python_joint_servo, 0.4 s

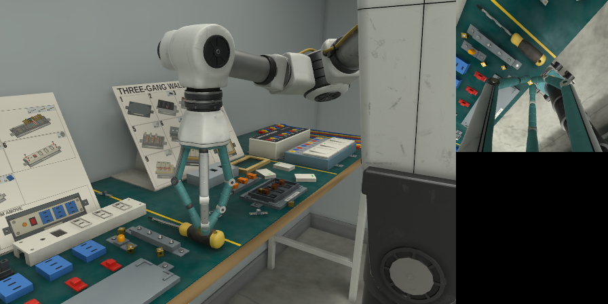R joints 55 40 -70 123 -116 100 66, 341 -79 68, 0 0 -100, -99 -16 0, 6, tips 0 -10 199, 4 2 198, -11 8 199. Torso joints 398. Base. Camera -28 354 359, 57 -77 -27, -80 -59 1
arm.servo_j([0.952, 0.700, -1.214, 2.145, -2.023, 1.753, 1.150])
arm.gripper.move(0.006)
arm.move_thumb(0.000, -0.010, 0.199)
arm.move_index(0.004, 0.002, 0.198)
arm.move_middle(-0.011, 0.008, 0.199)
torso.move(0.398)
base.move(0.000, 0.000, 0.000)

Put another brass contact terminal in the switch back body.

arm.servo_j([0.934, 0.905, -1.123, 2.195, -1.944, 1.720, 1.329])
arm.gripper.move(0.000)
arm.move_thumb(0.000, -0.005, 0.197)
arm.move_index(0.001, 0.000, 0.197)
arm.move_middle(-0.004, 0.002, 0.196)
